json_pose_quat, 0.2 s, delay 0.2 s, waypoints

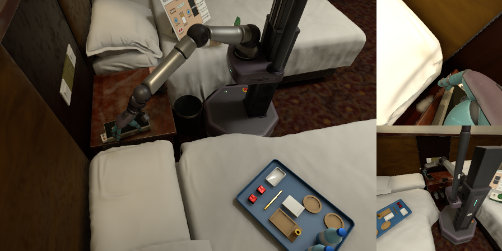R 714 398 623, 0 0 -100, 94 35 0, 96, tips 16 -12 123, 24 104 125, 6 106 125, -10 41 66, -21 40 59. Base. Camera 476 1063 1546, -5 -59 -80, -100 10 -1
{"arm": {"position": [0.714, 0.398, 0.623], "rotation": [0.001, -0.572, -0.820, 0.002], "gripper": 0.096, "thumb": [0.016, -0.012, 0.123], "index": [0.024, 0.104, 0.125], "middle": [0.006, 0.106, 0.125], "ring": [-0.010, 0.041, 0.066], "little": [-0.021, 0.040, 0.059]}, "base": [0.000, 0.000, 0.000]}

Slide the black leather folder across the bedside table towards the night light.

{"arm": {"position": [0.714, 0.396, 0.593], "rotation": [0.001, -0.576, -0.817, 0.000], "thumb": [0.016, -0.011, 0.123], "index": [0.024, 0.105, 0.125], "ring": [-0.010, 0.041, 0.065]}}
